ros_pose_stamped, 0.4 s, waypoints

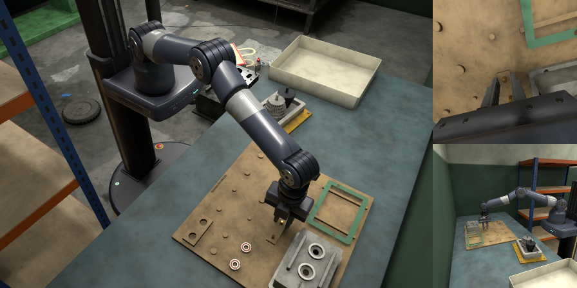R 699 -200 38, 0 0 -100, 100 4 0, 23. Base. Camera 800 -662 811, -39 56 -73, 82 58 0
pose: {position: {x: 0.6992, y: -0.2003, z: 0.0383}, orientation: {x: 0.692, y: 0.722, z: -0.001, w: 0.001}}
gripper: {position: 0.0233}
base: {forward: 0.0000, left: 0.0000, turn_left: 0.000}

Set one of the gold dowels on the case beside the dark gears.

pose: {position: {x: 0.6992, y: -0.1999, z: 0.0351}, orientation: {x: 0.692, y: 0.722, z: -0.001, w: 0.001}}
gripper: {position: 0.0003}
base: {forward: 0.0000, left: -0.0001, turn_left: 0.000}
